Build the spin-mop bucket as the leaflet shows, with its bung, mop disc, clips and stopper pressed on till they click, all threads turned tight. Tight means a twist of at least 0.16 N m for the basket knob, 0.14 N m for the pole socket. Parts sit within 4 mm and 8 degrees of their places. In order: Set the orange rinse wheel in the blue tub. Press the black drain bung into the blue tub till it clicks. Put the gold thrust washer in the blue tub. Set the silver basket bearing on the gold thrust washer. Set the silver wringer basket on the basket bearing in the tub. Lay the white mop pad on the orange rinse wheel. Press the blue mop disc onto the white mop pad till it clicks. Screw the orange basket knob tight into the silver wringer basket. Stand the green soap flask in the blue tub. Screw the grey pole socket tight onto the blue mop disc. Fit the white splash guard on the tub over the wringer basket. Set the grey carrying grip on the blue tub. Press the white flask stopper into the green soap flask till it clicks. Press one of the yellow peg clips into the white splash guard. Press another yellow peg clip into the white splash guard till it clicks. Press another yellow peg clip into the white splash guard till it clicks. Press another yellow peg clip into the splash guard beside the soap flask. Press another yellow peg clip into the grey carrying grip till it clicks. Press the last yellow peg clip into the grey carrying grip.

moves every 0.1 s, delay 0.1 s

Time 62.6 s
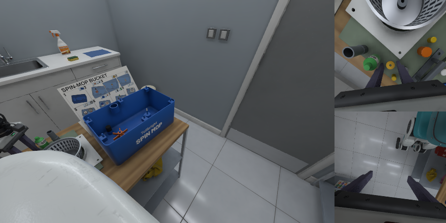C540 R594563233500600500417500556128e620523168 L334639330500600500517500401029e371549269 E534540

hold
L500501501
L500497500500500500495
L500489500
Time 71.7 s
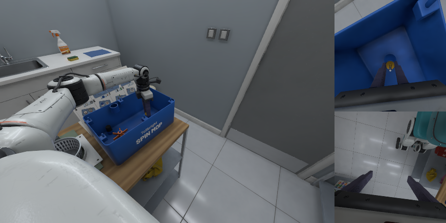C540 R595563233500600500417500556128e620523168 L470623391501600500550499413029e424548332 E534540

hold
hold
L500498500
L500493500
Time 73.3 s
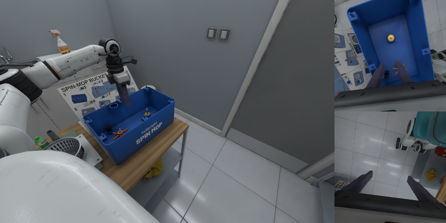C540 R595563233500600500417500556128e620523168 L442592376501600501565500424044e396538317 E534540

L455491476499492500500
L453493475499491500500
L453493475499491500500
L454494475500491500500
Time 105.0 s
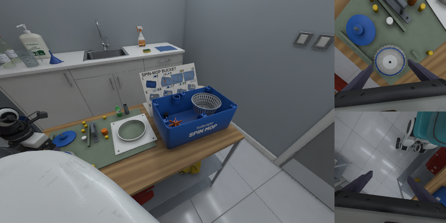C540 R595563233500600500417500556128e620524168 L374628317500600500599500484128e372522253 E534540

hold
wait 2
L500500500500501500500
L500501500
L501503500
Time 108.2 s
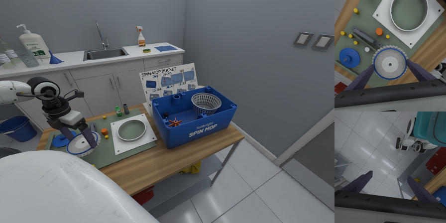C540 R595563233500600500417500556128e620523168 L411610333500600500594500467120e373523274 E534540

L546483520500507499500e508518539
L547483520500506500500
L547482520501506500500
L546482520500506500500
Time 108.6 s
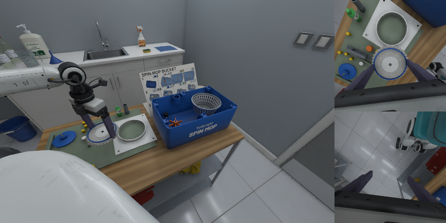C540 R595564233500600500417500556128e620524168 L432602342500600500590500457120e379531293 E534540

L546482520500506499500
L546482520500506499500
L546482520501507500500
L547482520501507500500
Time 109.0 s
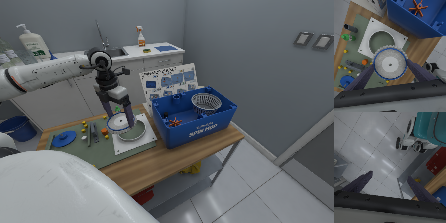C540 R595564233500600500417500556128e620524168 L455593352500600500585500447120e393540313 E534540

L547482520500506500500
L547483520500506500500
L547485520501506499500e545496527
L548488520501507499500e543487522
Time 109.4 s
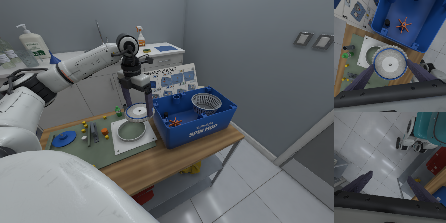C540 R595564233500600500417500556128e620524168 L474587360500600499580500440120e413542328 E534540

L549491521501507499500e545485519
L549497521501507500500e547489516
L547502520501506500500
L542507518501505499500
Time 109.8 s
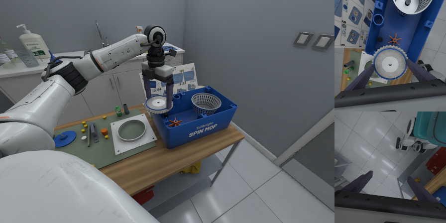C540 R595563233500600500417500556128e620523168 L495583369499600499574500432120e435537335 E534540

L535514515501505499500
L525526511501504499500
L517538508
L511545506500502500500
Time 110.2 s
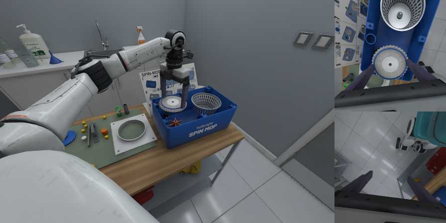C540 R595563233500600500417500556128e620523168 L509592374500600500569500428120e447540336 E534540

L507546504
L505539502
L503531501
L502521500
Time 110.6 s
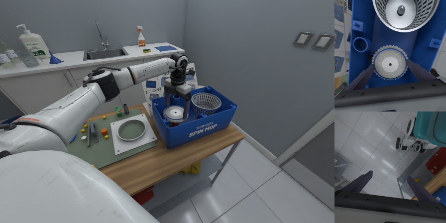C540 R595563233500600500417500556128e620523168 L513612376500600500568500427120e450547335 E534540

L501512500
L500505500
hold
hold
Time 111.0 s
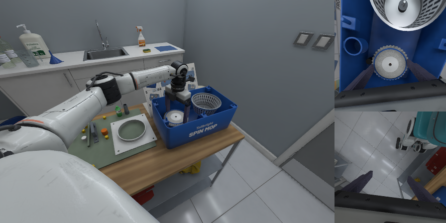C540 R595563233500600500417500556128e620523168 L513615376500600500568500427120e450549335 E534540

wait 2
L500500500
L500503501
L500505501501500499500
L500506500
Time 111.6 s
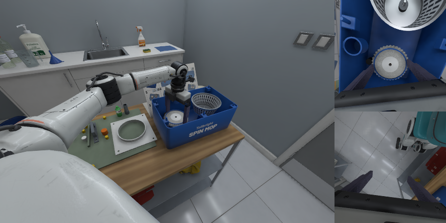C540 R595563233500600500417500556128e620523168 L513616376501600501568500427120e450549335 E534540

L500505500500500500500
L500506500
L500506500
L500506500
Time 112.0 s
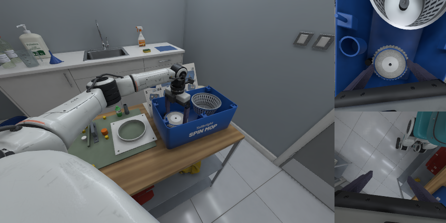C540 R595563233500600500417500556128e620523168 L513619376500600500568500427120e450551335 E534540

L500505500
L500503500
L500501500
hold
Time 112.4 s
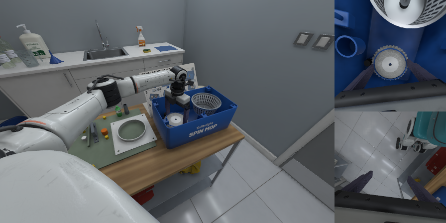C540 R595563233500600500417500556128e620524168 L513620376500600500568500427120e450551334 E534540

hold
L500500500500500500510
hold
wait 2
L500499500
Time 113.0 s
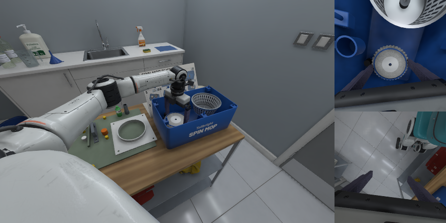C540 R595563233500600500417500556128e620523168 L513620376500600500568500427128e450551334 E534540

L500494500
L499486500
L498474500
L496464499
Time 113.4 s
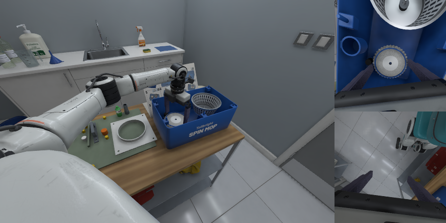C540 R595563233500600500417500556128e620523168 L512612376500600501568500427128e449549335 E534540

L494455499
L491451499
L489456498
L485465497
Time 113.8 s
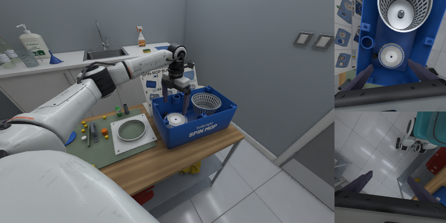C540 R595563233500600500417500556128e620524168 L508592376501600501568500427128e446540336 E534540

L474478497
L464488496
L459495495
L458500494
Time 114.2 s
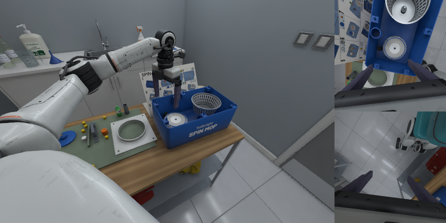C540 R595563233500600500417500556128e620523168 L494587374501600501568500427128e432538334 E534540

L457506494
L456510494
L453512494
L450514493
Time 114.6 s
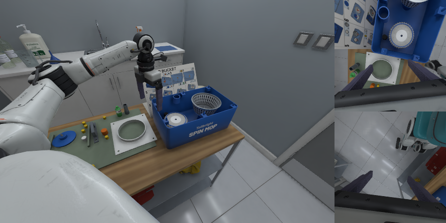C540 R595563233500600500417500556128e620524168 L474591371501600501568500427128e414540328 E534540

L448515492
L448515493
L448514493
L449514493
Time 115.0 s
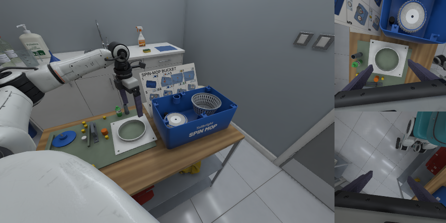C540 R595563233500600500417500556128e620524168 L448598368501600501568500427128e396540316 E534540

L449514493
L448515493
L448515493
L449514493
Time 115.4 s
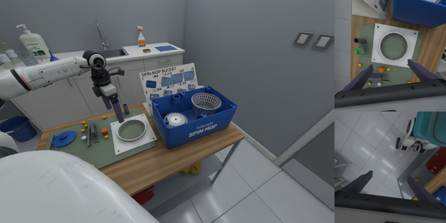C540 R595563233500600500417500556128e620524168 L428604365501600500568500427128e384536303 E534540

L448514493
L448514493e486495477
L448514493
L449514494
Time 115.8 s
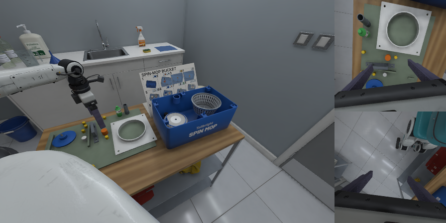C540 R595563233500600500417500556128e620524168 L405610362501600500568500427128e378533292 E534540

L448515493
L448515493
L448514493
L449514493
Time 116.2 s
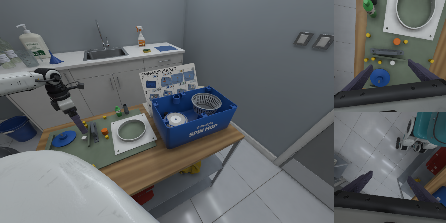C540 R595563233500600500417500556128e620524168 L382617359501600500568499427128e375531286 E534540

L451514493
L455513494
L463510496
L471508497
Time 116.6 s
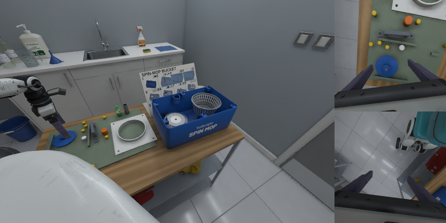C540 R595563233500600500417500556128e620524168 L360623356501600500568499427128e375531286 E534540

L481505498
L489503498
L495501499
hold
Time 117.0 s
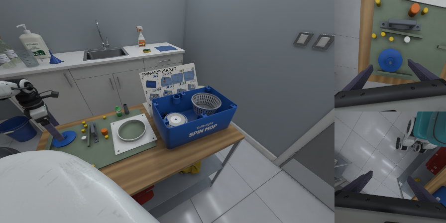C540 R595563233500600500417500556128e620524168 L356624355501600500568500427128e376532287 E534540

hold
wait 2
L501505500500500500460
L501511500500500500460e500506502
L501518500500500500460
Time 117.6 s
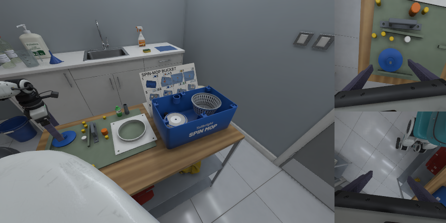C540 R595563233500600500417500556128e620523168 L356626355500600500568500427127e376533288 E534540

L501522501500500500460
L500519500500500501460
L500513500500501501462
L499507500
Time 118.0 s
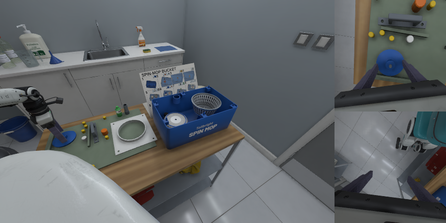C540 R595564233500600500417500556128e620524168 L357634356500600500568500427075e377535291 E534540

L499502500500500500500
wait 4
L500500500500500500474
hold
hold
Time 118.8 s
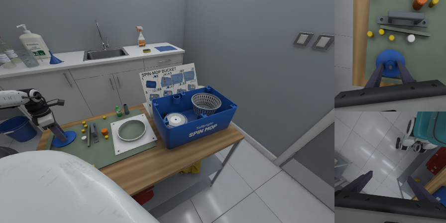C540 R595564233500600500417500556128e620524168 L356635356500600500568500427050e377535291 E534540

hold
hold
hold
L501497500
L501492500
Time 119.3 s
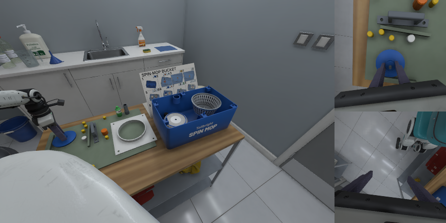C540 R595564233500600500417500556128e620524168 L356635356500600500568500427035e377535291 E534540

L503484500
L507476501
L516473502
L525474503
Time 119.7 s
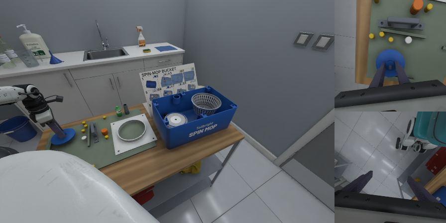C540 R595564233500600500417500556128e620524168 L359627356500600500568500427035e376532287 E534540

L534477504
L542479505
L547481507e500502500
L549482507
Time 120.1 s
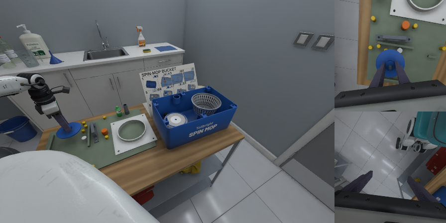C540 R595564233500600500417500556128e620524168 L378616358499600500568501427035e375531285 E534540

L549483507
L549484506
L549483506
L549483506
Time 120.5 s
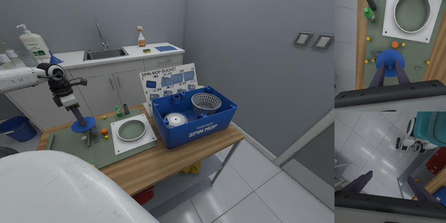C540 R595564233500600500417500556128e620524168 L397609361499600500568501427035e377532290 E534540

L549484507500500499500
L549484507
L549484507
L549484506
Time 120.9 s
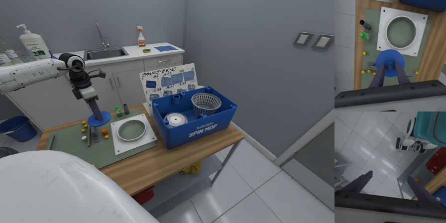C540 R595564233500600500417500556128e620524168 L419602364500600500568500427035e382535300 E534540

L549483506
L549483507
L549484507
L549484507
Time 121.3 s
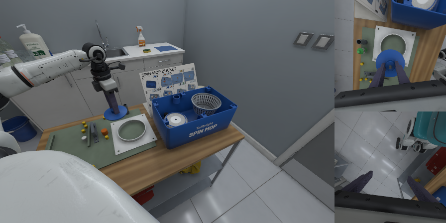C540 R595564233500600500417500556128e620524168 L441594367500600500568500427035e393539313 E534540

L549483507
L549483507e536500528
L550485506e537497525
L550487507
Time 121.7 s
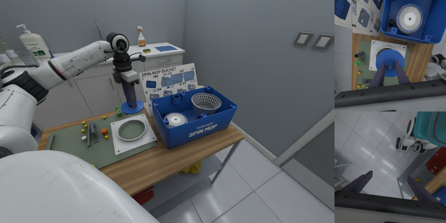C540 R595564233500600500417500556128e620524168 L463587370500600500568500427035e409539325 E534540

L550491507
L551496507
L551499506e542494514
Re500499499 L549500506e541490510
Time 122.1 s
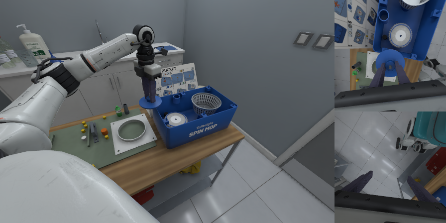C540 R595564233500600500417500556128e620523168 L488584373499600500568500427035e428538333 E534540

L543503506e537493507
L534508505
L526516504
L520527503
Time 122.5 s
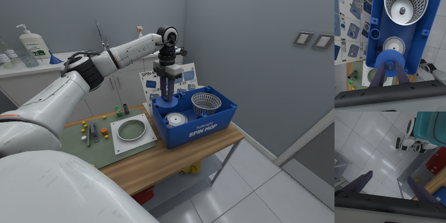C540 R595563233500600500417500556128e620523168 L503586375500600500568500427035e443537336 E534540

L516535503
L514540502
L513538501
L510532501
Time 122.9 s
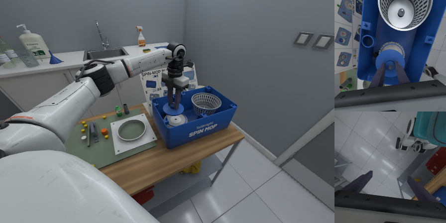C540 R595563233500600500417500556128e620523168 L510602376500600500568500426035e448543335 E534540

L507523501
L503514501
L501507500
hold
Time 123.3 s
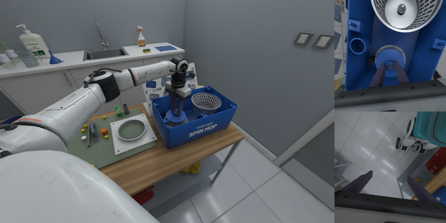C540 R595563233500600500417500556128e620523168 L513611376500600500568500427035e450547335 E534540

L500500500
hold
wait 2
L500505500
L500510501
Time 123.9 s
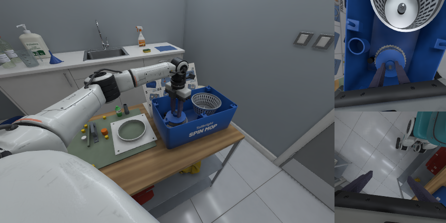C540 R595563233500600500417500556128e620523168 L513612376500600500568500427035e450547335 E534540

L500513501
L500514500
L500515499
L500517500
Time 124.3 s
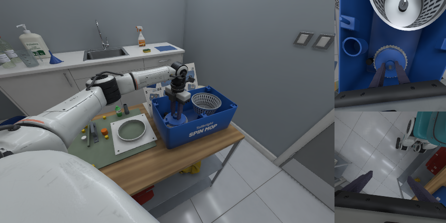C540 R595563233500600500417500556128e620523169 L513616377500600501568500427035e450549335 E534540

L500521500
L499525500
L499525499
hold
